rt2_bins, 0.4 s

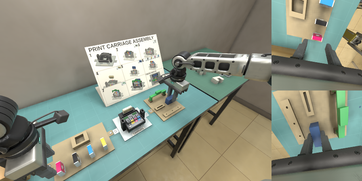R 474 -333 37, 0 -1 -100, 97 26 0, 22. L 300 170 89, 0 0 -100, -96 -27 0, 50. Base. Camera 121 -26 451, 73 -23 -65, -30 -95 0

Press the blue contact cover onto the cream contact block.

0 125 166 169 128 128 128 255 128 128 128 128 128 128 139 128 128 128
